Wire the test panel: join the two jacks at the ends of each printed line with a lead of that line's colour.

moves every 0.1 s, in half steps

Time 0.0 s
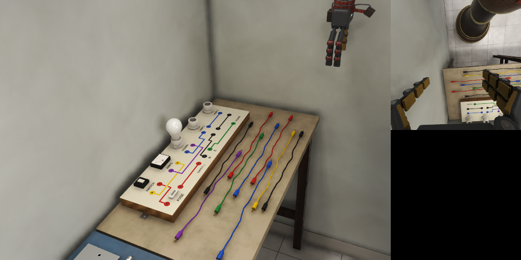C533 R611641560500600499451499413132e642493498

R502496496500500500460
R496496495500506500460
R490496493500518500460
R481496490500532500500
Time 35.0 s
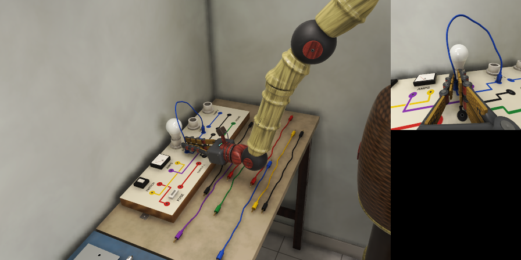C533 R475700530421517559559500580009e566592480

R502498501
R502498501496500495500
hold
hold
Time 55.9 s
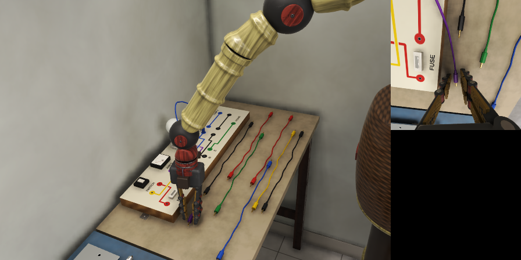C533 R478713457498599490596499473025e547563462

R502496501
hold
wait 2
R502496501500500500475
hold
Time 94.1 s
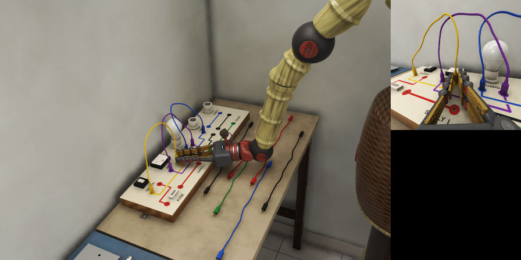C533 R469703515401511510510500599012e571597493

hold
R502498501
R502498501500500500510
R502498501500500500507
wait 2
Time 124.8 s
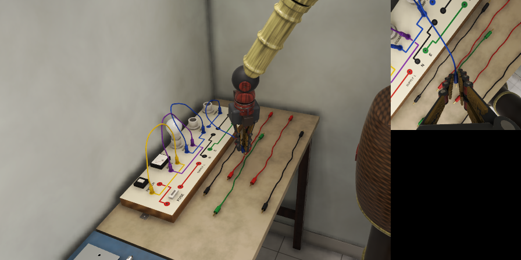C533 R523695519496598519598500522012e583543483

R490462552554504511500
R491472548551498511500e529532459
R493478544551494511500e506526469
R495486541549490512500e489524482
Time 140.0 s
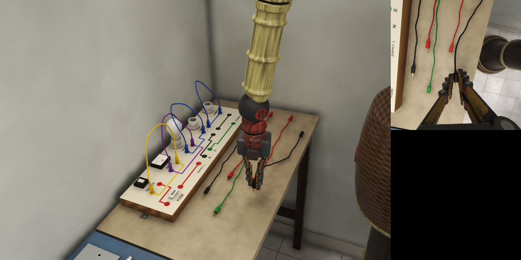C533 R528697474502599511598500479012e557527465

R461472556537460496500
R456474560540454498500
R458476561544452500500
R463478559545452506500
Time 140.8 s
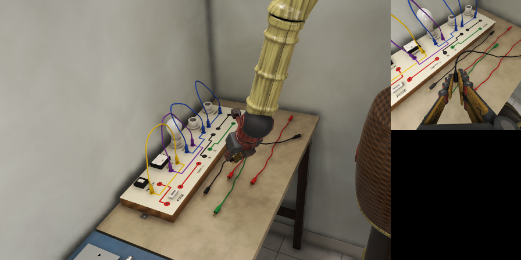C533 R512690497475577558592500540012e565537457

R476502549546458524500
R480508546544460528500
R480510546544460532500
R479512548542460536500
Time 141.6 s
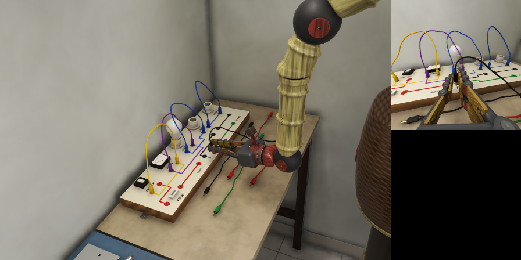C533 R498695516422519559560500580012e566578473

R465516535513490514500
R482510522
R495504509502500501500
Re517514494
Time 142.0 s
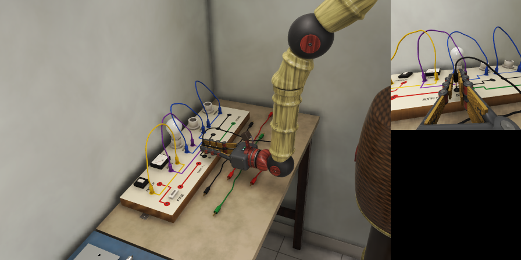C533 R493698521418511556556500583012e565587478

Re518508497
hold
hold
hold
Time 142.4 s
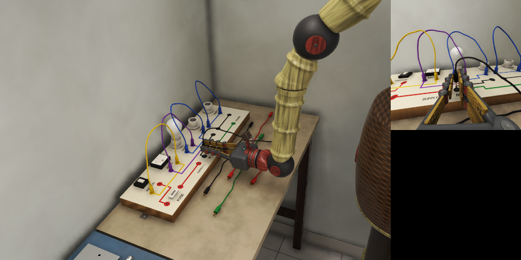C533 R493698521418511556557500582012e568587478

hold
R503504502502500501500
R503510502
R503514502502502501500
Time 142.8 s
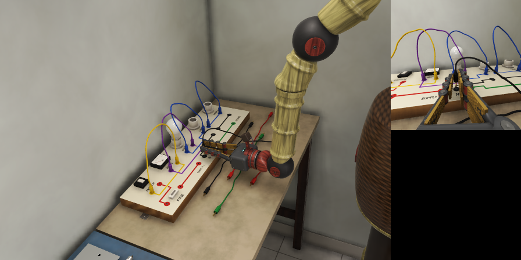C533 R493699521418510556557500582012e568589478

R503510502
R502508501
R503506499
R502502501
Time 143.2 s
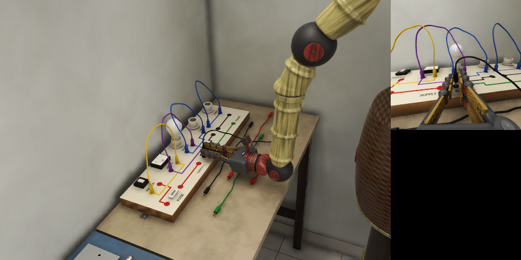C533 R493702521419510557557499582012e567592477

R501500503
R503498502
R504498500
R504502500
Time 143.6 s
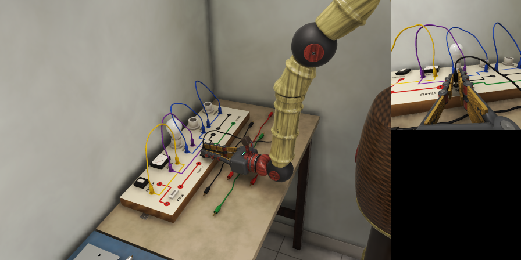C533 R493702521418510557557500582012e567592478

R503506502
hold
R503502502
hold
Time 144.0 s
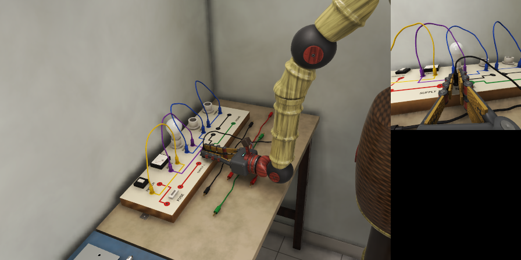C533 R493704521418510557557500582012e567594478

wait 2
R502496501
R502496501500500500510
R502496501500500500507
hold
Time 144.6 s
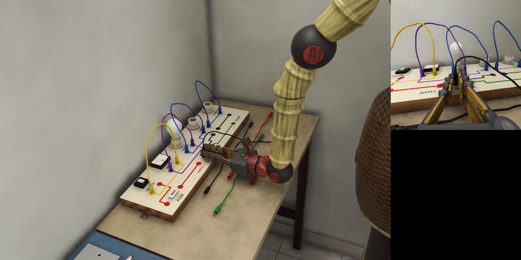C533 R493704521418510557557500582012e567594478

hold
hold
hold
R502494501
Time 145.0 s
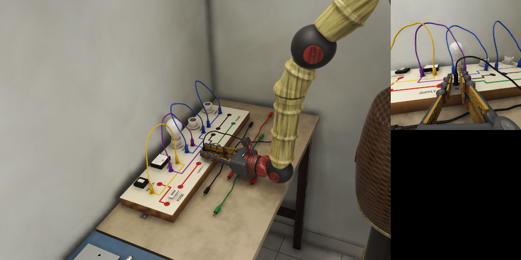C533 R493704521418510557557499582019e567593478

R500486504496500495500
R497474505493500492500
R496466507493500489500
R500472504493500489500
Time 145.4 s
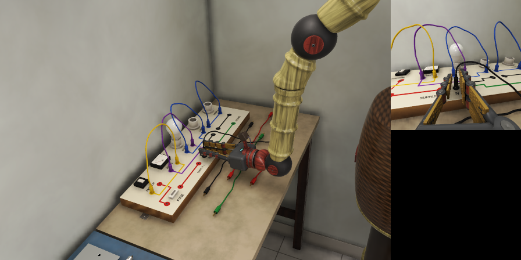C533 R492700522419516557557499582019e567586478

R500480504494500494500
R501490503497500498500
hold
R500496500500500500488
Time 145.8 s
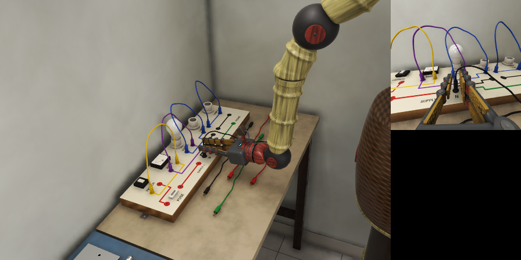C533 R491698522420520556557500582019e568581479

hold
hold
hold
hold
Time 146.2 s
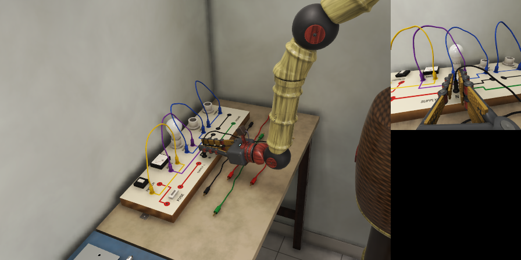C533 R491698522420520556557500582010e568581479

hold
hold
hold
R503498499
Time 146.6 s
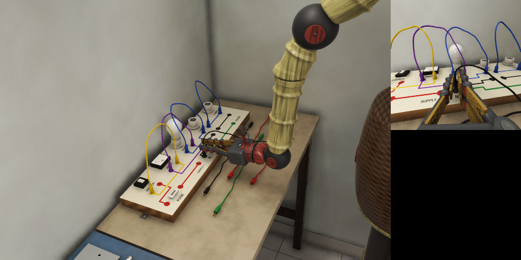C533 R491698522420520556557500582009e568581479

R504506500
R505516499
R508524498
R509532496
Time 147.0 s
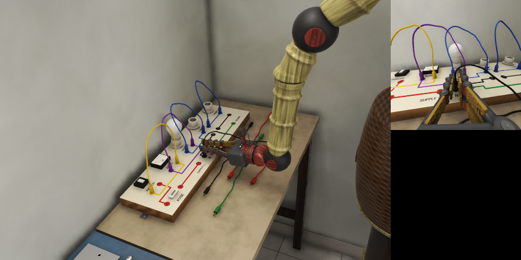C533 R492700522420519556557500582009e567584479

R511536497
R514540496
R514540496
hold
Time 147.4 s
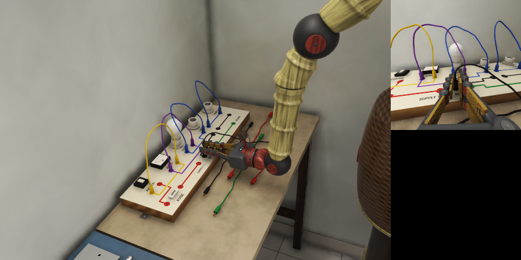C533 R491700522419515557557500582009e566588479

hold
R508518498
R504502500494500490511
R503498502
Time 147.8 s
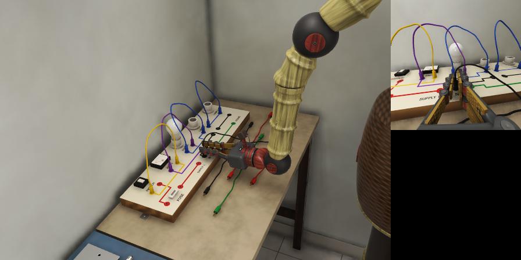C533 R491700522419517557557500582009e567586478

R504498500
R504498500
hold
hold
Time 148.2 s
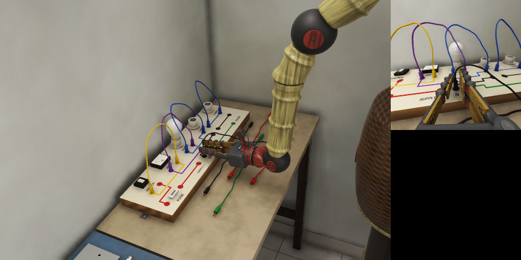C533 R491700522420519556557500582020e567584479

hold
hold
R523494488496500500505
R542488476490504501500
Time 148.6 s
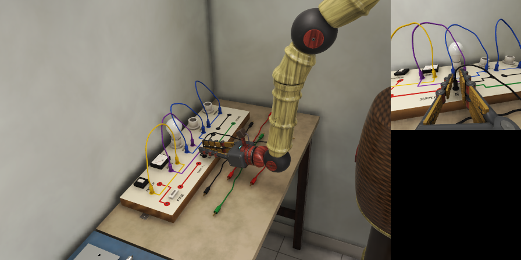C533 R492700522420520556557500582020e567583478

R559478470471514506500
R563470475451526513500
R559468481438536519500
R552470491436540523500
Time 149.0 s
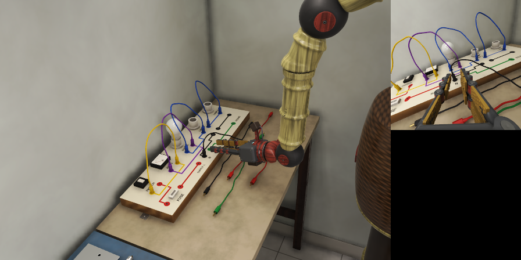C533 R504696516427532560568527568025e570570472

R544472496436544523500
R542472499438548524500
R539472500441552526500
R538474502443554527500
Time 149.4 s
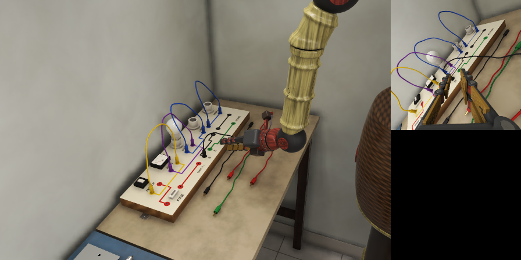C533 R513691516440548564576560525025e575555468

R537474503443556530500
R538474506445560531500
R540478507448564530500
R541480510452566530500
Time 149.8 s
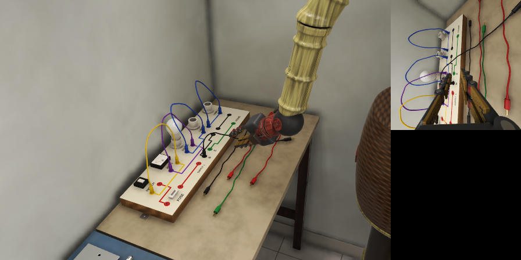C533 R520686516456562564561574471025e581543468

R541480513456570532500
R542482515458572533500
R541484517460574532500
R543486518463576532500
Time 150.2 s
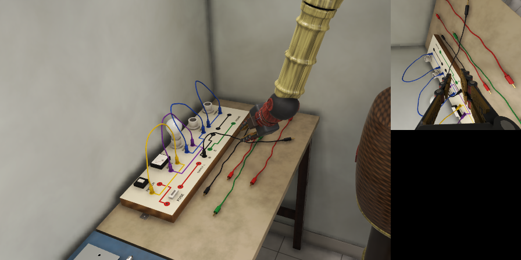C533 R528683519472573562519568429025e586535469

R542484522466580531500
R544486523467582532500
R546488524470584531500
R548490525473584531500
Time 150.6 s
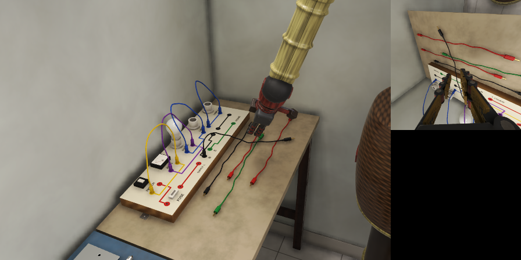C533 R537681523488582555462548421025e589530473

R548490528477586528500
R547490530479586527500
R548492533480588526500
R551494532482590527500
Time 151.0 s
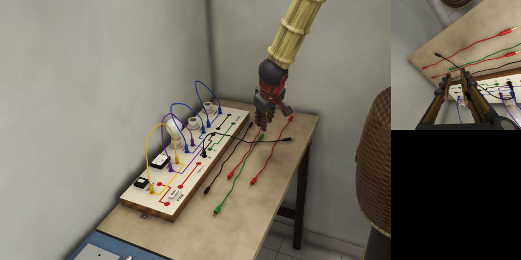C533 R546680529502589545415525454025e591526480

R550494534483590525500
R551496532484590523500
R550496534485590521500
R553500533486592520500
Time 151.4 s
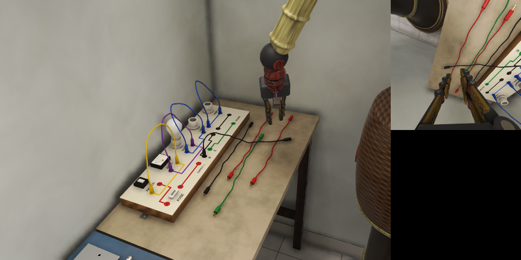C533 R555680536510595530401507513025e594523488

R552504535487592518500
R550506534488592516500
R551512532489592515500
R550520529489592515500
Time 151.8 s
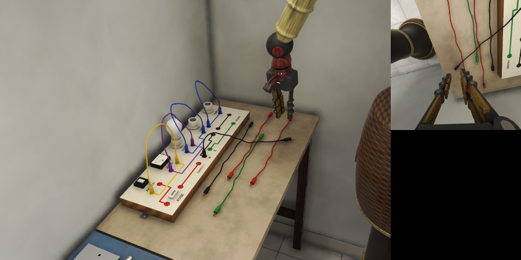C533 R565682542513598513429500571025e598524498

R541536524491582511500
R533548519493566508500
R518550508498540503500
R508538502501520503500
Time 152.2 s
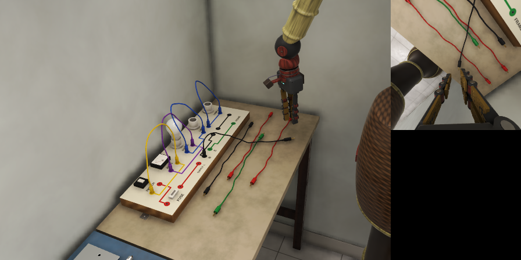C533 R572691547511599502470502595025e599530508

R502520497
hold
hold
hold
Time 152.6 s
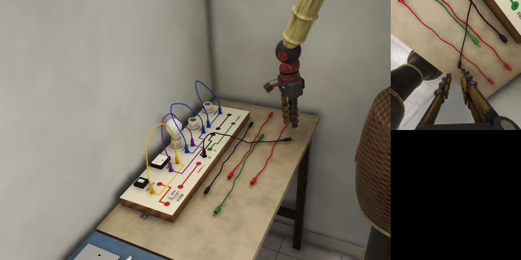C533 R572694547510599502472501596025e598532508

hold
hold
hold
R500496496
hold
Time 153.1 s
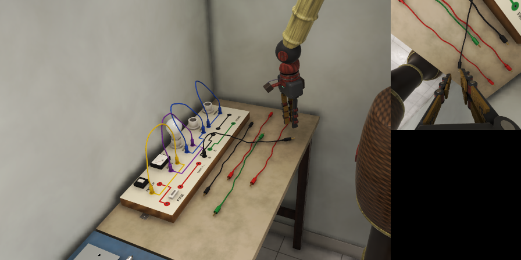C533 R572694546510599502472501596025e598532508

Re477494519
hold
hold
hold
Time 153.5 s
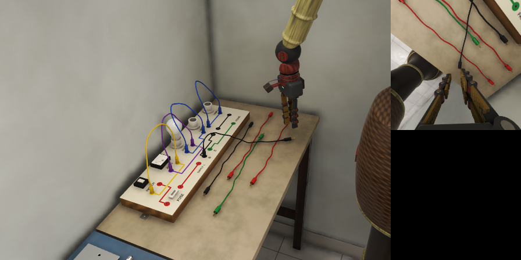C533 R572694546511599502472501596025e597531509

R493504505500508500500e484510516
R484518512502514501500e478522522
R482544515502516501500e468542530
R488566509500512500500
